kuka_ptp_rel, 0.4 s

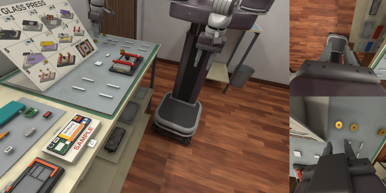R joints 55 40 31 77 -3 22 11, 330 -578 926, 8 -14 -99, -89 -46 0, 39. L joints -21 31 28 97 1 24 -161, 412 53 949, -1 -1 -100, 0 -100 1, 40. Torso joints 796. Base. Camera 1019 48 1253, -68 -28 -68, -43 90 6

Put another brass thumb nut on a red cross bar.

R: PTP_REL {A1 2.24, A2 -2.42, A3 11.34, A4 -6.64, A5 -11.91, A6 -17.26, A7 5.62}
